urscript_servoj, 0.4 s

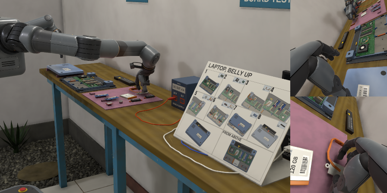R joints 52 72 -55 81 115 -59 -56, 621 -337 15, 1 -1 -100, 44 90 0, 22, tips 17 20 107, 26 73 109, 6 44 75, -13 40 67. L joints 30 70 -14 91 115 -71 -53, 590 319 124, 11 -24 -97, -38 89 -26, 96, tips 17 13 122, 29 -106 123, 6 -107 125, -18 -107 121. Torso joints 568. Base. Camera -519 -1682 490, 63 73 -27, 76 -65 0
servoj([0.9091, 1.2571, -0.9641, 1.4053, 2.0111, -1.0258, -0.9832]) # right
rq_move(197) # right
set_thumb([0.017, 0.020, 0.107]) # right
set_index([0.026, 0.073, 0.109]) # right
set_middle([0.006, 0.044, 0.075]) # right
set_ring([-0.013, 0.040, 0.067]) # right
servoj([0.5243, 1.2303, -0.2513, 1.5918, 2.0129, -1.2453, -0.9268]) # left
rq_move(0) # left
set_thumb([0.017, 0.013, 0.122]) # left
set_index([0.029, -0.106, 0.123]) # left
set_middle([0.006, -0.107, 0.125]) # left
set_ring([-0.018, -0.107, 0.121]) # left
set_torso([0.568])
set_base([0.000, 0.000, 0.0000])

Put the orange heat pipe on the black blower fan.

servoj([0.8964, 1.2449, -0.9648, 1.3956, 2.0058, -1.0118, -0.9927]) # right
rq_move(195) # right
set_index([0.026, 0.072, 0.109]) # right
set_ring([-0.013, 0.040, 0.066]) # right
